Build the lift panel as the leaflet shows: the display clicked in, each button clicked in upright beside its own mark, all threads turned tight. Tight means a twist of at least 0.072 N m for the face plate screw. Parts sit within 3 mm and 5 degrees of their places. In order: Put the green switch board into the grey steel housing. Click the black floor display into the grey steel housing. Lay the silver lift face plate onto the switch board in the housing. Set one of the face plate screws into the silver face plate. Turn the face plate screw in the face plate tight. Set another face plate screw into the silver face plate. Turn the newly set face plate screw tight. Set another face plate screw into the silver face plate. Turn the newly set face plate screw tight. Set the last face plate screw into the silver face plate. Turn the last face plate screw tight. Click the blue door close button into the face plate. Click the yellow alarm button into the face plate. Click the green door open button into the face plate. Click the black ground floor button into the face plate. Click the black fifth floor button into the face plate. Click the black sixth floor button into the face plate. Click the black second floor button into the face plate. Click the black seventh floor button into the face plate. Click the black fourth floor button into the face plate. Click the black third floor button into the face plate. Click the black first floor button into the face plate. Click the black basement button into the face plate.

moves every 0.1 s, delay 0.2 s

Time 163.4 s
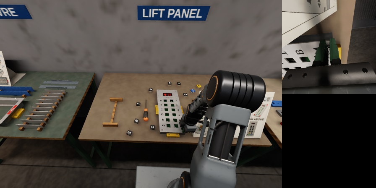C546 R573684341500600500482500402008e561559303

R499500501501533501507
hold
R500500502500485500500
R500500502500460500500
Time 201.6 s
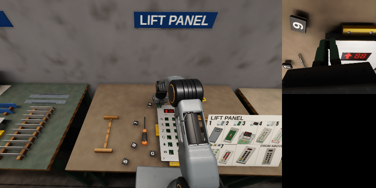C546 R538684390500600501600500494008e542581324

R501501499500558501500
R500501499500558500500
R500501499500559500500
R500501499500559501500
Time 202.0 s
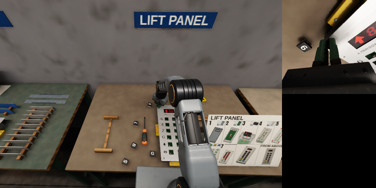C546 R539684390501600501559500419008e542581324

R500501499500558501500
R500501499500558500500
R500501499500558500500
R500501499500558501500
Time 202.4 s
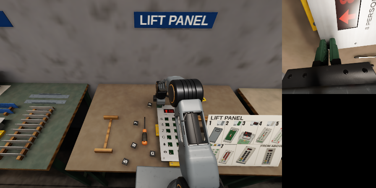C546 R539684390501600500475500403008e542581324

R500501499500559501500
R500501499500556500510
R500501500499538500507
hold
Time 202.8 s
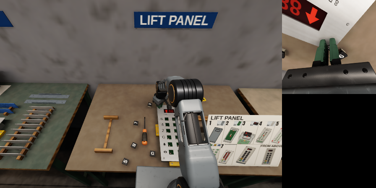C546 R539684390500600500410500456008e542581324

R500500500500482500500
R500500500501454500500
R500500500500442500500
R500500501500441500500
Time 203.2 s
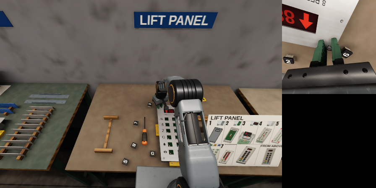C546 R539684390500600500420500440015e542581324

R500499501500441500500
R500499500500440500500
R500500500500441500500
R500500501500442500500
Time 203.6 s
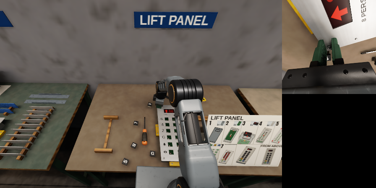C546 R538684390500600500498500400015e542581324

R500500501500441500500
R500499500500440500500
R500500500500440500500
R500500500500441500500
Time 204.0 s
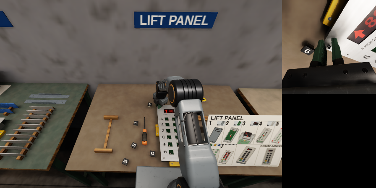C546 R538684390500600500576500435015e542581324

R500500500500441499500
R500499500501440499500
R499499500500441500500
R500500500500441500500
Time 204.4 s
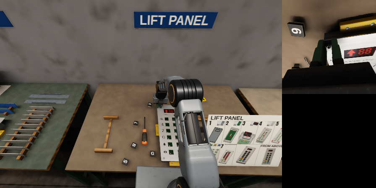C546 R538684390500600501598500519015e542581324

R500501500500441500500
R500500500500440500500
R500499499500440500500
R500500500500441499500
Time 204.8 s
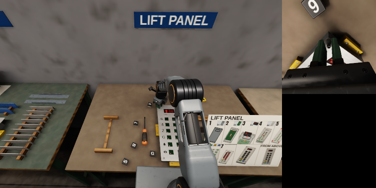C546 R538684390499600500546500589015e542581324

R500500500500441499500
R500500500500441500500
R500499500500441500500
R500499500500441500485
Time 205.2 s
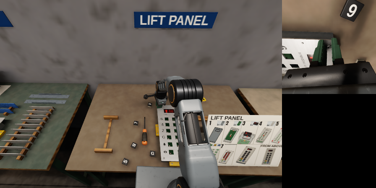C546 R538684390500600500459500591015e542581324

R500500500500441500500
R500500500500445500500
R500500500500466500500
R500500500500488500500
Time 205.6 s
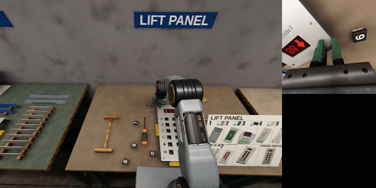C546 R538684390500600499404500527009e542581324

hold
hold
hold
hold
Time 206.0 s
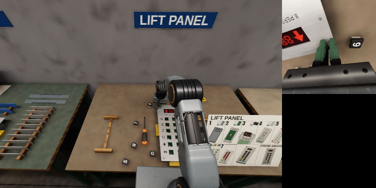C546 R538684390500600499401500517008e542581324

R500500500500525500500
R500500500500550500500
R500500500500558500500
R500500500500558500500
R500500500500558500500
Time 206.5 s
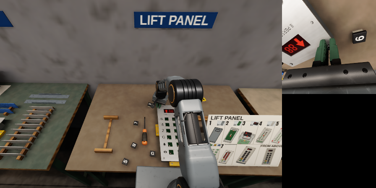C546 R538684390500600499420500561008e542581324

R500500500500558500500
R501500500500559500500
R501500500500558500500
R501500499500558500500
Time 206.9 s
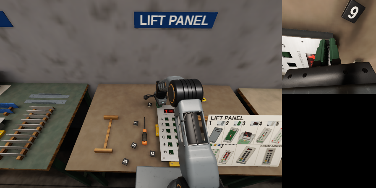C546 R538684390500600500496500600008e542581324

R500500499500558500500
R500500499500559500500
R500500499500559500500
R500500499500558500500
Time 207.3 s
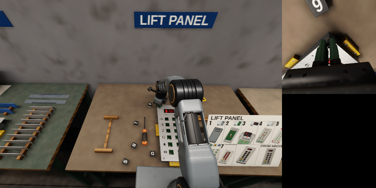C546 R538684390500600500575500566008e542581324

R500500499500558501500
R500500499500559501500
R500500499500558500500
R500500499500558500500
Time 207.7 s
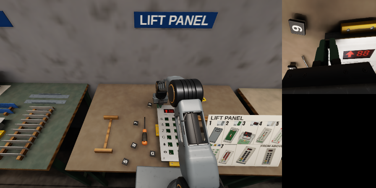C546 R538684390500600501599500484008e542581324

R500500499500558501500
R500500499500559501500
R500500499500559500500
R500500499500558500500
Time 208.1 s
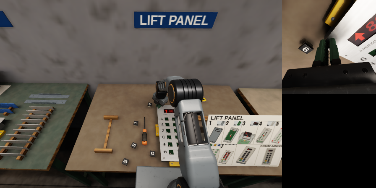C546 R538684390500600501550500413008e542581324

R500500499500558501500
R500500499500559501500
R500500500500558500500
R500500500500559500500
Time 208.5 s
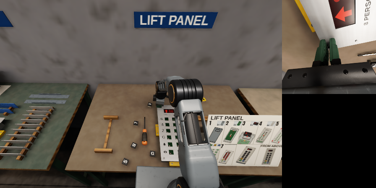C546 R538684390500600500464500407008e542581324

R500500500500555501510
R500500500500538501507
hold
R500500500500482500500
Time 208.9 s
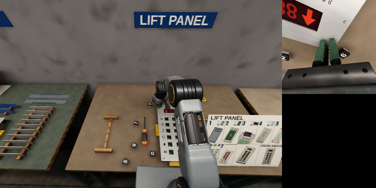C546 R538684390500600500407500463008e542581324

R500500500500454500500
R500500500500443500500
R500499500500441499500
R500499500500440499500
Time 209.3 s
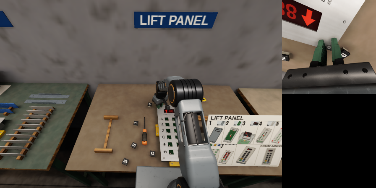C546 R538684390500600500427500432015e542581324

R500500500500440500500
R500500500500441500500
R500500500500440500500
R500500500500440500500
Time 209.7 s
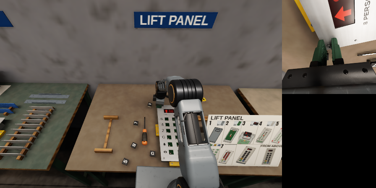C546 R538684390500600500508500400015e542581324

R500500500500441500500
R500500500500441500500
R500500500500441499500
R500500500500441499500
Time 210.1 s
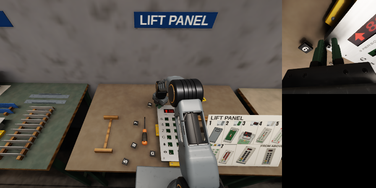C546 R538684390500600501583500444015e542580324

R500500500500441500500
R500500500500441500500
R500500500500441499500
R500500500500441499500
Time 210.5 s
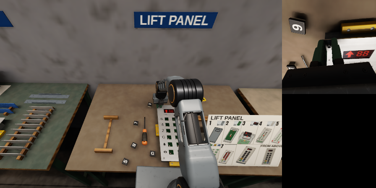C546 R538684390500600501595500530015e542580324

R500500500500441500500
R501500500500440500500
R500499500500441500500
R500499500500441499500
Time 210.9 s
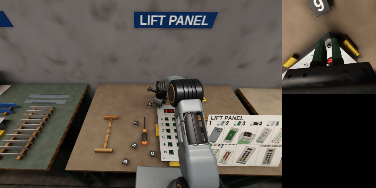C546 R538684390499600500536500593015e542581324

R500500500500440499500
R500500500500441500500
R500500500500441500485
R500500500500441500500
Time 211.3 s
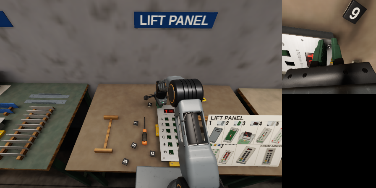C546 R538684390500600500450500586015e542581324

R500500500500446500500
R500500500500465500500
hold
R500500500500498500500
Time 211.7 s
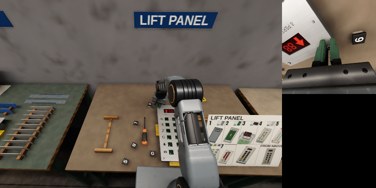C546 R538684390500600499402500522008e542581324

hold
hold
hold
R500500500500525500500
R500500500500550500500
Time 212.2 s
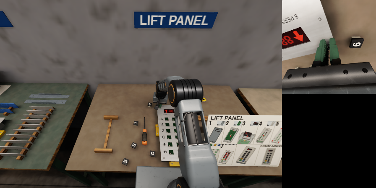C546 R538684390500600499401500517008e542581324

R500500500500558500500
R500500500500558500500
R500500500500558500500
R501500500500558500500
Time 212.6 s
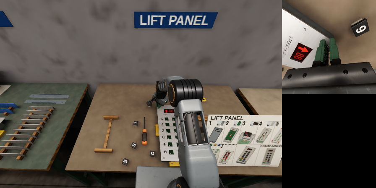C546 R538684390500600500444500583008e542581324

R501500500500559500500
R501500500500559500500
R501500499500559500500
R501500499500558500500
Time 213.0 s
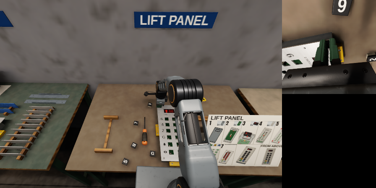C546 R538684390500600500530500596008e542581324

R501500499500559500500
R501500499500559500500
R501500499500559500500
R501500499500558500500
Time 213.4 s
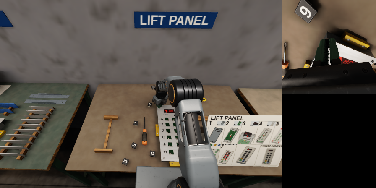C546 R538684390500600501593500537008e542581324

R500500499500558500500
R500500499500559501500
R500500499500558501500
R500500499499559500500
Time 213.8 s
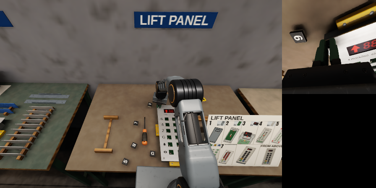C546 R538684390500600501588500453008e542581324

R500500499499558500500
R500500499500558501500
R500500499500559501500
R500500499500559500500
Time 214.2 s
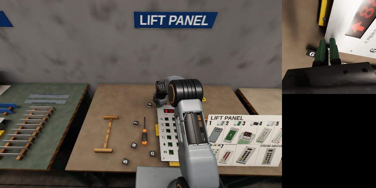C546 R538684390500600500519500402008e542581324

R500500499500559500500
R500500500500559500500
R500500500500558500500
R500500500500555500510
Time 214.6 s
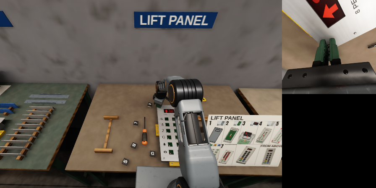C546 R538684390501600500436500423008e542581324

R500500500500538500507
hold
R500499500500481500500
R500499500500454500500
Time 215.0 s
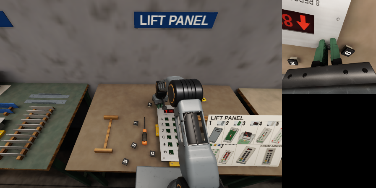C546 R538684390500600499405500469018e542581324

R500500500500443500500
R500500500500440500500
R500500500500441500500
R500500500500442500500
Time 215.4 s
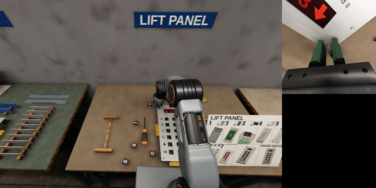C546 R538684390501600500455500411016e542581324

R500500500500441500500
R500500500500441500500
R500500500500441500500
R500500500500441500500
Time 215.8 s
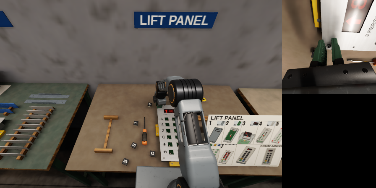C546 R538684390500600500541500409015e542581324

R500500500500440500500
R500500500500441500500
R500500500500441499500
R500500500500441499500
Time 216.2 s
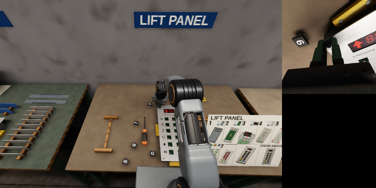C546 R538684390500600500597500474015e542581324

R500500500500440500500
R500500500500441500500
R501500500500441500500
R500500500500440500500
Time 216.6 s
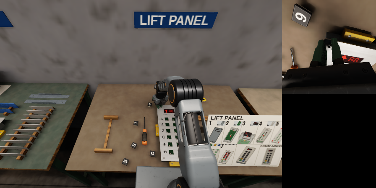C546 R538684390500600500581500559015e542581324

R500500500500441499500
R500499500500441499500
R500499500500442500500
R500500500500441500500
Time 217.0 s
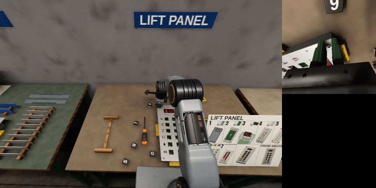C546 R538684390500600500503500600015e542581324

R500500500500441500500
R500500500500441500485
R500500500500441500500
R500500500500445500500
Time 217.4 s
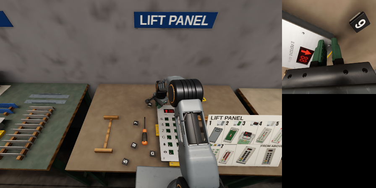C546 R538684390500600499424500565015e542581324

R500500500500465500500
R500500500500487500500
hold
hold
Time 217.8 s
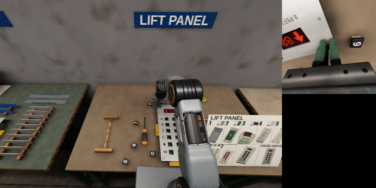C546 R538684390500600499402500517008e542581324

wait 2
R500500500500525500500
R500500500500549500500
R500500500500557500500
R500500500500558500500
